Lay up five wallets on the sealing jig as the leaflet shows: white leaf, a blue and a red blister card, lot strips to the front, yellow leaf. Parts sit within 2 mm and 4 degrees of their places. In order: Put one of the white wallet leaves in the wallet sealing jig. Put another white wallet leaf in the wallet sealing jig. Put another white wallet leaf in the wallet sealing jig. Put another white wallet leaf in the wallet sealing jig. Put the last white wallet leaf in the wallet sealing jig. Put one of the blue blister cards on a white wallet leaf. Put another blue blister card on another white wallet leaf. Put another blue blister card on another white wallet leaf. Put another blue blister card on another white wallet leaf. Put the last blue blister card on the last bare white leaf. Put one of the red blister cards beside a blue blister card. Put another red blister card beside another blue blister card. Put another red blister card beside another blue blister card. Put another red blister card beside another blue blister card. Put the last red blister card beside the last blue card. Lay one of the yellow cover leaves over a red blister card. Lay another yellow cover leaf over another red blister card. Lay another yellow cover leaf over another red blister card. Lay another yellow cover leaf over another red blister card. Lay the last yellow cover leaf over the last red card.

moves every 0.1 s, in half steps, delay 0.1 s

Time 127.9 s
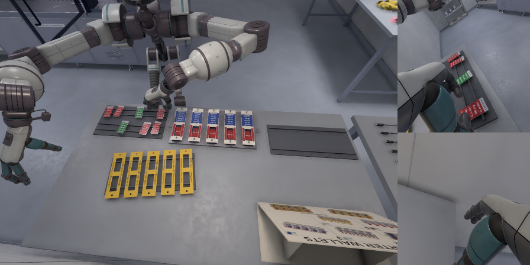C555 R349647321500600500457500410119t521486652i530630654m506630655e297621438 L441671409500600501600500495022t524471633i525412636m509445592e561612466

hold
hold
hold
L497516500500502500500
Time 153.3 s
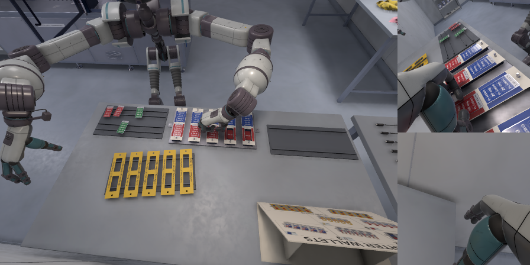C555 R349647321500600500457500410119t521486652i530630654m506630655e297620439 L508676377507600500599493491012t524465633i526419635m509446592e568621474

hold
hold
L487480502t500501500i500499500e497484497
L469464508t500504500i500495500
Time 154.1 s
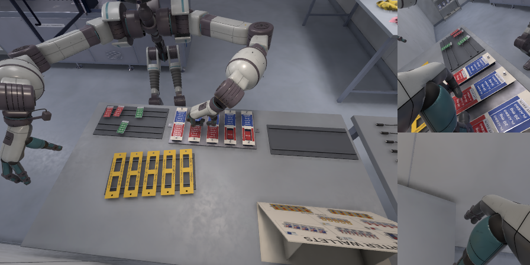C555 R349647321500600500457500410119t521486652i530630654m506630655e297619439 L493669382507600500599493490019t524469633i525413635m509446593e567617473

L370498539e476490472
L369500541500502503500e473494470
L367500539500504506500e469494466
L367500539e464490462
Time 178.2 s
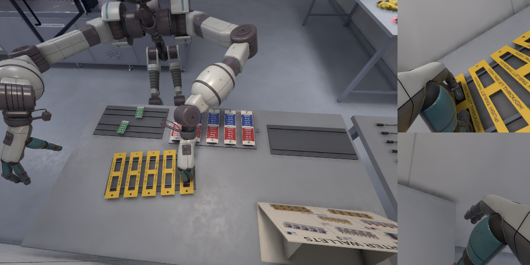C555 R349647321500600500457500410119t521486652i530630654m506630654e297619439 L478684330500600493493507600013t524465633i526418635m509446593e545611451

Lt500496500i500505500
hold
Lt500497500i501505500
Lt500498500i501505500
hold
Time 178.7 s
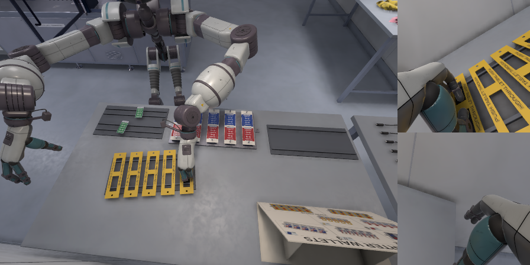C555 R349647321500600500457500410119t521486652i530630654m506630654e297619439 L478683330500600493493507600007t524462633i526423635m509446593e545611452

Lt500497500i500502500
Lt500500499i500501499m500500499
Lm500500497
Lt500499499i500503499m500500496
Lm500500496
Lm500500497
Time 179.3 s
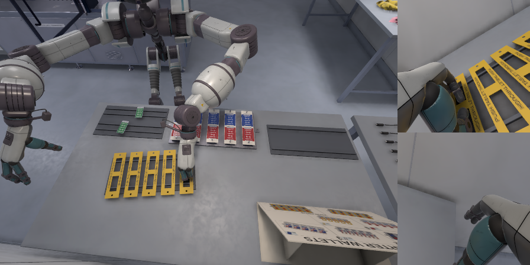C555 R349647321500600500457500410119t521486652i530630654m506630654e297619439 L478683330500600493493507600005t524461633i527427635m509446590e545611452

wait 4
L502502501
hold
hold
hold
L501482498
L500460503
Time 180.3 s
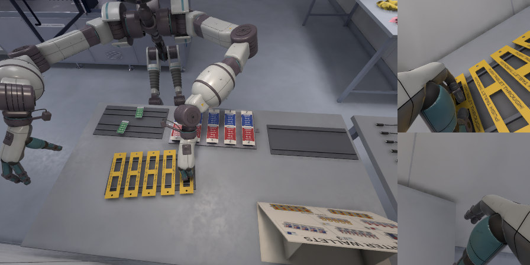C555 R349647321500600500457500410119t521486652i530630654m506630654e297619439 L478683330500600493493507600004t524461633i527427635m509446588e545611452

L500434518500502500500
L500426547503506500500e527462530
L501440582501508498500e547462550
L499464609501510498500e561470564
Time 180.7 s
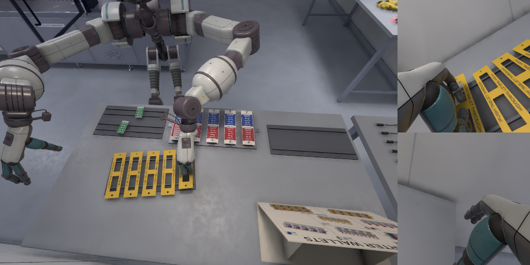C555 R349647321500600500457500410119t521486652i530630654m506630654e297619439 L478673334500600493495507600004t524461633i527428635m509446588e548606455

L501494626504510498500e567490570
L501496626504510498500e566490574
L500502631506510500500e561498573
L498500629504512498500e556500571
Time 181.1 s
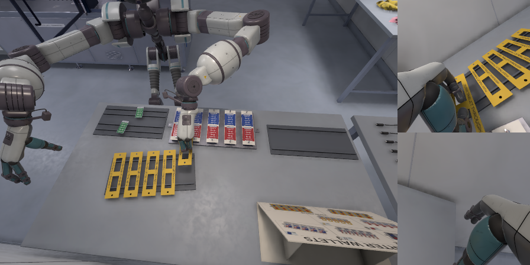C555 R349647321500600500457500410119t521486652i530630654m506630654e297620439 L479668357501600493501507600004t524461633i527428635m509446588e560602468

L499502628504510498500e554504572
L499506619504508498500e548506567
L500518597e535510551
L500524565504502501500
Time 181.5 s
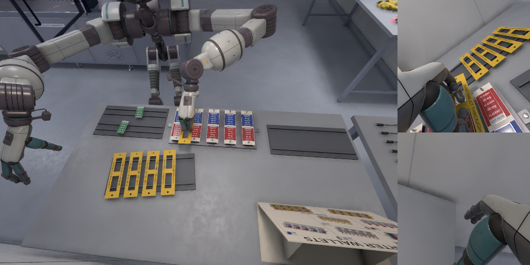C555 R349647321500600500457500410119t521486652i530630654m506630654e297620438 L479669382502600494508506600004t524461633i527428635m509446588e571603483

L498520533
L500510513
hold
hold
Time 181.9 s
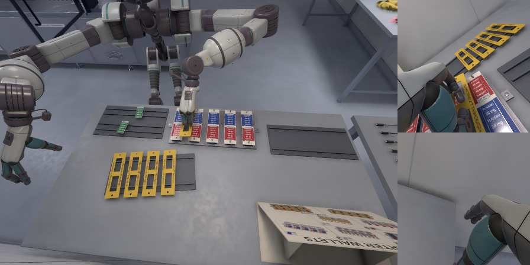C555 R349647321500600500457500410119t521486652i530630654m506630654e297620438 L479672391501600495509505600003t524461633i527428635m509446588e574605487

hold
L474504499504500511500
L450508500505498522500t500498500
L442516501505498525500
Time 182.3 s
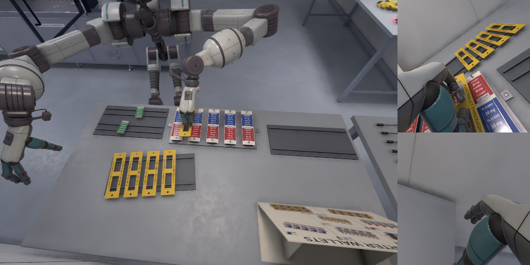C555 R349647321500600500457500410119t521486652i530630654m506630654e297620438 L477672391499600496508504600003t524460633i527428635m509446588e574605487

L452520501503498518500e490508481
L473514501501498511500i500502500e492502488
L489504501e501504498
Le502504501
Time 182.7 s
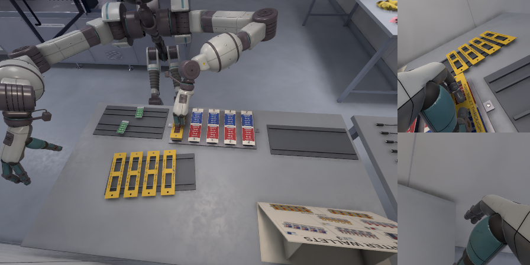C555 R349647321500600500457500410119t521486652i530630654m506630654e297620438 L467675391486599499507502600003t524460633i527428635m509446588e572607483

hold
hold
Lm500500501
hold
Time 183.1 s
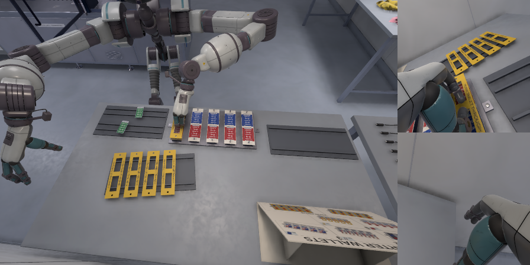C555 R349647321500600500457500410119t521486652i530630654m506630654e297619439 L467675391485599498506503600002t524460633i527429636m509446588e573608483

Lt500499500m500500502
L502498501
Lm500500502
hold
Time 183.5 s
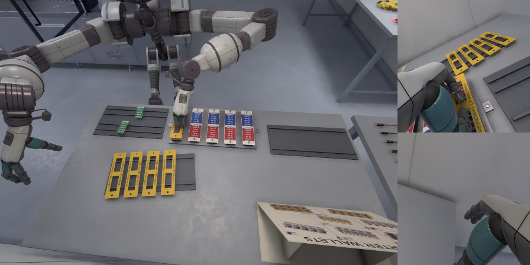C555 R349647321500600500457500410119t521486652i530630654m506630654e297619439 L467675392485599498506503600002t524460634i527429636m509446589e573608483

hold
L500504500503500500500
L500508500504500498500
L500510500
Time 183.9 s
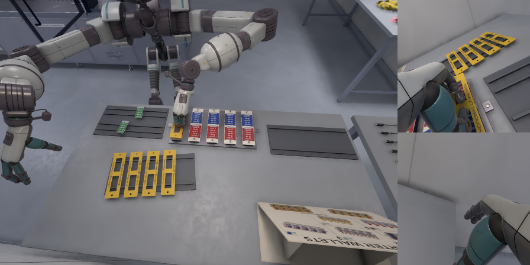C555 R349647321500600500457500410119t521486652i530630654m506630654e297619439 L467675392485599499506502600002t524460634i527429636m509446590e573608483

L500510500m500500501
L500510500
L500510500
L500510500
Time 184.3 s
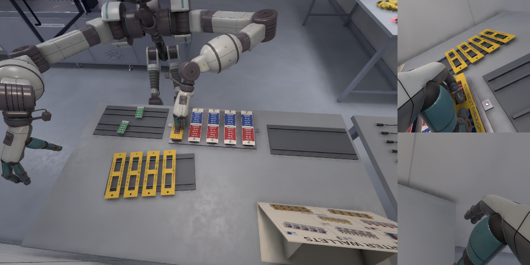C555 R349647321500600500457500410119t521486652i530630654m506630654e297619439 L467677392486599500506501600002t524460634i527429636m509446591e572608483

L500508500i500500499
Lt500500499i500500499
Lt500501500i500499500
hold
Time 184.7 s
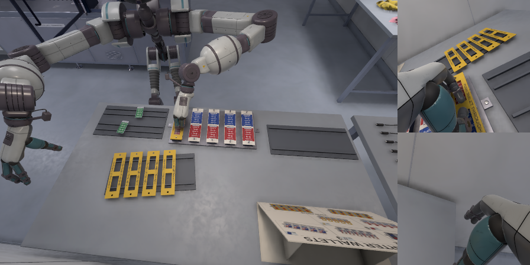C555 R349647321500600500457500410119t521486652i530630654m506630654e297619439 L467679392486599500506501600002t524460634i527429635m509446591e572609482

Lt500502500
Lt500502500i500498500
Lt500504500i499496500
Lt500506500i498490500
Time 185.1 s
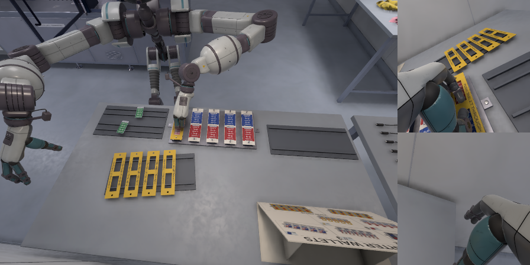C555 R349647321500600500457500410119t521486652i530630654m506630654e297619439 L467679392486599500506501600005t524462633i527427635m509446591e572609482

Li499491500m500500501
Lt500502500i499495500
Lt500499500i500499500
hold
Lm500500501
hold
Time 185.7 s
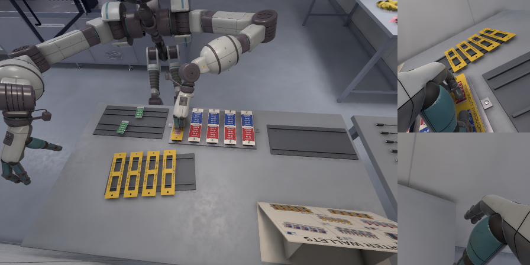C555 R349647321500600500457500410119t521486652i530630654m506630654e297619439 L467679392486599500506501600013t524466633i526418635m509446593e572609482

hold
L498474493
L497452479
L492444441497496497500e473468470
L489458402497494495500e450464442
L482476372496492492500e432472419
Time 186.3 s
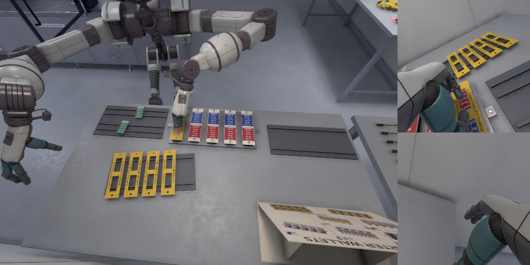C555 R349646321500600500457500410119t521486652i530630654m506630654e297619439 L467671387486599499506501600013t524465633i526418635m509446593e570606480

L481494361496492489500e423486411
L480498357493490489500e416490411
L483504360493490489500e412494415
L481502361493490489500e408496420
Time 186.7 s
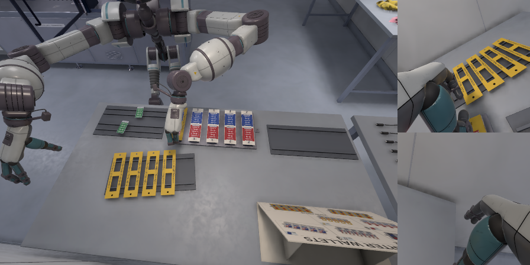C555 R349647321500600500457500410119t521486652i530630654m506630654e297619439 L463668360493600497500503600013t524465633i526418635m509446593e555601463

L482506367493492489500e407504424
L485512391e424516438
L492518420495496496500e445522456
L499516457496498499500e474512481
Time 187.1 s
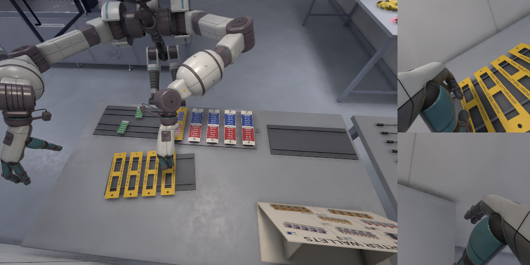C555 R349647321500600500457500410119t521486652i530630654m506630654e297619439 L460669334499600495496505600013t524465633i526418635m509446593e537602448

L500510484e492508494
L501500498
hold
hold
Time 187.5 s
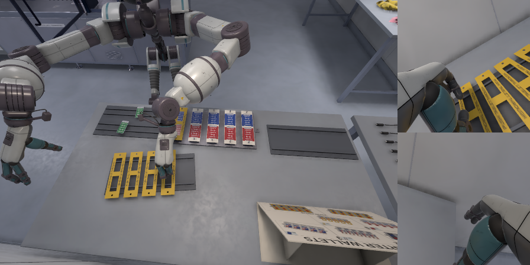C555 R349646321500600500457500410119t521486652i530630654m506630654e297619438 L459671329499600494495506600013t524465633i526418635m509446593e534604445

hold
hold
L500502497
hold
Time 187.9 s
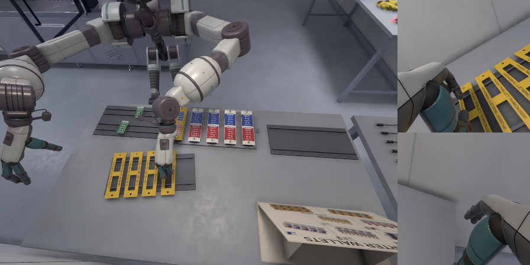C555 R349647321500600500457500410119t521486652i530630654m506630654e297620438 L459671329499600494495506600013t524465633i526418635m509446593e534604446

hold
hold
L502526501
L500552503
L502566504e503524497
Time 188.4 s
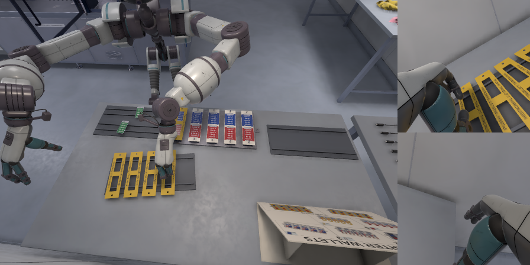C555 R349647321500600500457500410119t521486652i530630654m506630654e297620438 L459672328499600493495507600013t524465633i526418635m509446593e534605445

L500552500
L500530500
hold
hold
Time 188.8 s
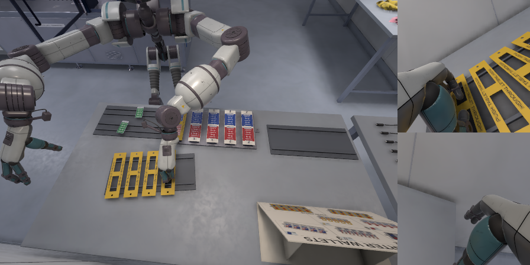C555 R349647321500600500457500410119t521486652i530630654m506630654e297619439 L459683329499600494495506600013t524465633i526418635m509446593e534609444

Lt500499500i500502500
Lt500496500i500505500
hold
Lt500496500i500505500
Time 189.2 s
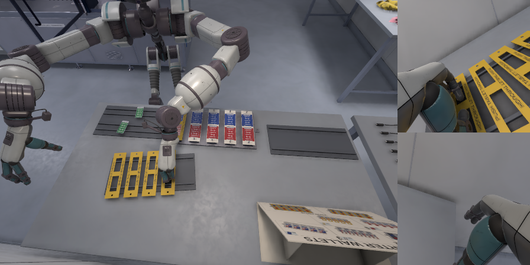C555 R349647321500600500457500410119t521486652i530630654m506630654e297619439 L460683329499600493495506600009t524463633i526421635m509446593e534609444

Li500504500
hold
Lt500497500i500502500
L500502500t500500499i500501500
Li500502499m500500498
L500502500m500500497
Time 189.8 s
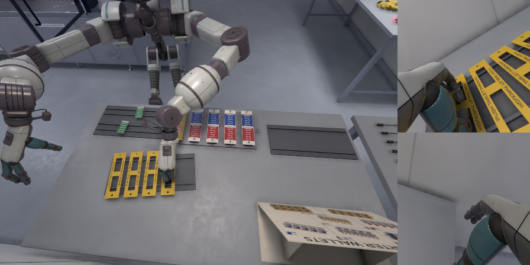C555 R349647321500600500457500410119t521486652i530630654m506630654e297619439 L459683329499600493495507600004t524460633i527426636m509446593e534609444

Lt500499500i500503499m500500496
Lm500500497
Lm500500498
Li500502499m500500498
hold
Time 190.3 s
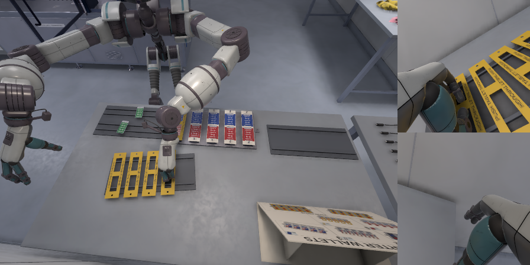C555 R349647321500600500457500410119t521486652i530630654m506630654e297619439 L459683329499600494495506600004t524461633i527427636m509446588e534609444

hold
L500482500
L502462501
Re499500502 L511434515e517466517
L523424535500502500500t500498500e535460533
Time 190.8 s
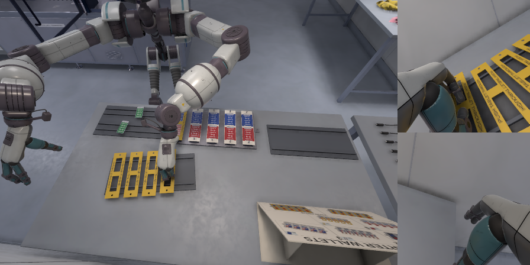C555 R349647321500600500457500410119t521486652i530630654m506630654e297619439 L460679329499600494495506600004t524460633i527427635m509446587e534608445

L544438566500504500500e566464556
L560468590503506500500e584482568
L572490603503508500500e596490584
L573496606503508500500
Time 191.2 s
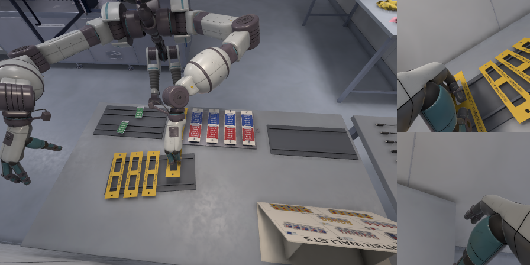C555 R349647321500600500457500410119t521486652i530630654m506630654e297619439 L469668343500600493498507600003t524460634i527427635m509446587e546602455

L573502606506508500500
L571500605506508500500e583508594
L571502605506508500500e581512600
L571502608504508501500e574512605
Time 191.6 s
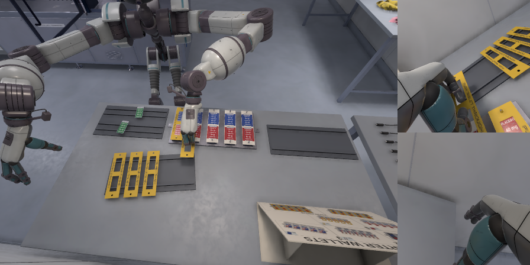C555 R349647321500600500457500410119t521486652i530630654m506630654e297620439 L483668364500600494503506600003t524460634i527427635m509446587e564603473

L570504603504506501500
L565510597504504501500
L552520575
L536530554503502500500
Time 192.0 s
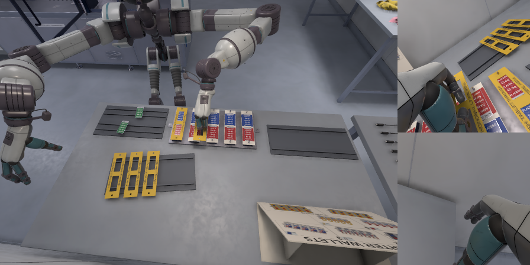C555 R349647321500600500457500410119t521486652i530630654m506630654e297620438 L496669384499600495507505600003t524460634i527427635m509446587e578607494

L516524527
hold
hold
hold
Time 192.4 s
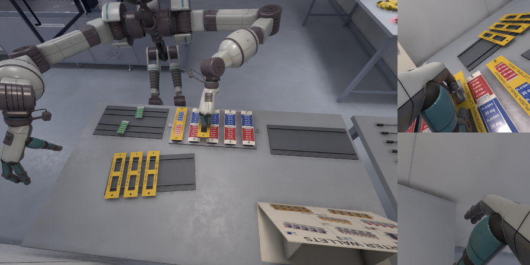C555 R349647321500600500457500410119t521486652i530630654m506630654e297620438 L500673389499600496508504600003t524460634i527427635m509446587e582611501

hold
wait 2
L502500501t501498499
hold
L502498501
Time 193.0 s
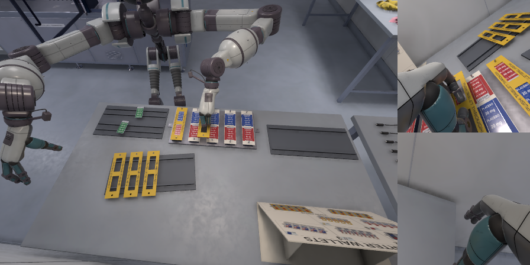C555 R349647321500600500457500410119t521486652i530630654m506630654e297620438 L500673389499600496508504600003t524460634i527427635m509446587e582610501

hold
hold
hold
L474502499506502500500e487482476
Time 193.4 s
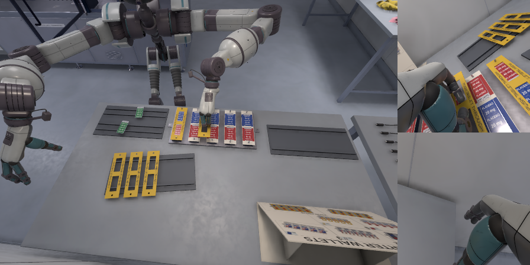C555 R349647321500600500457500410119t521486652i530630654m506630654e297620438 L500673389499600496508504600003t524460634i527427635m509446587e582611501

L449504499513504500500
L439510498513504500500
L450518500510502501500
L473518501506500500500
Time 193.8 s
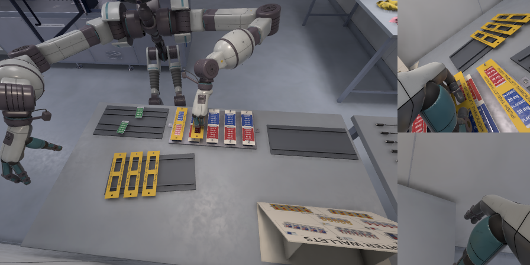C555 R349647321500600500457500410119t521486652i530630654m506630654e297619439 L491674389499600503510497599003t524460634i527427635m509446587e579607494

L490512502
L500510500
L500510500
L500510500
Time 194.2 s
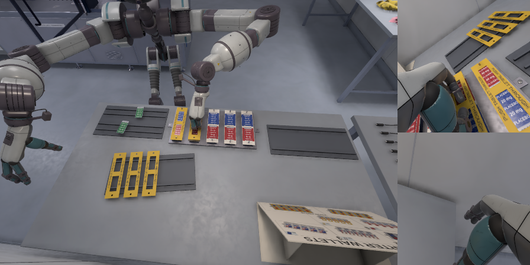C555 R349647321500600500457500410119t521486652i530630654m506630654e297619439 L489677389500600505509495599003t524460634i527427635m509446587e577607491

L500510500
L500508500
L500506500i500501500
Lt500499500
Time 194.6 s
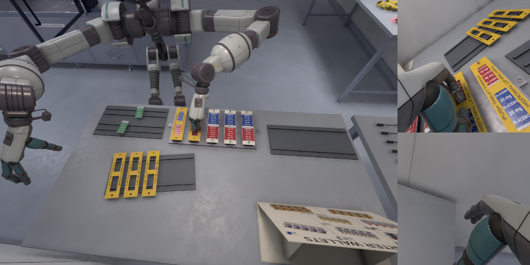C555 R349647321500600500457500410119t521486652i530630654m506630654e297619439 L489678389499600505510495599003t524460634i527427635m509446587e577608491

Lt500501500i500499500
hold
Lt500502500i500498500
Lt500502500
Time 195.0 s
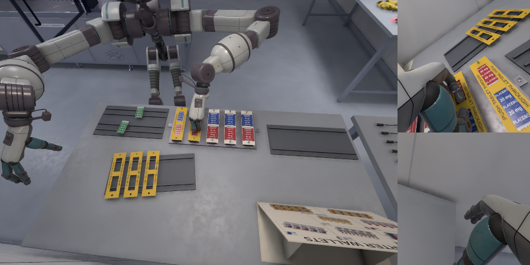C555 R349647321500600500457500410119t521486652i530630654m506630654e297619439 L489679389499600505510495599004t524461634i527426635m509446587e577608491

Lt500504500i499497500
Lt500506500i499493500m500500502
Lt500504500m500500504
Lt500501500m500500504
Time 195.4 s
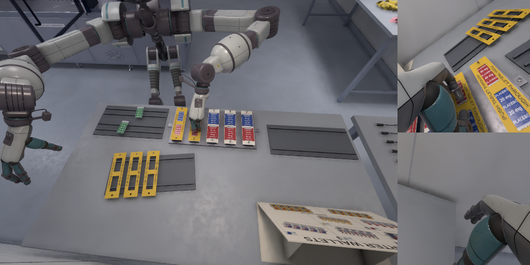C555 R349647321500600500457500410119t521486652i530630654m506630654e297619439 L489679389499600505510495599012t524466634i526421635m509446588e577608491

Lm500500503
hold
Lm500500501
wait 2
L497476495e494486495
L487452484e488474487
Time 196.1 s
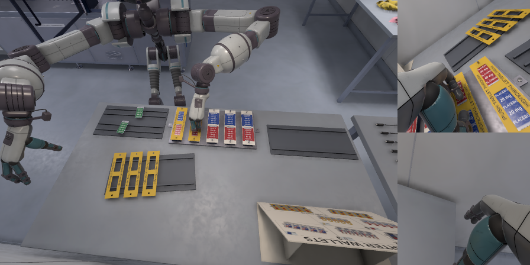C555 R349647321500600500457500410119t521486652i530630654m506630654e297619439 L489679389499600505510495599013t524466634i526419635m509446592e577608491

L462442452497498500500e467462456
L437460420496496499500e444464421
L419478395496494499500e426472398
L412492387494492500500e414484391
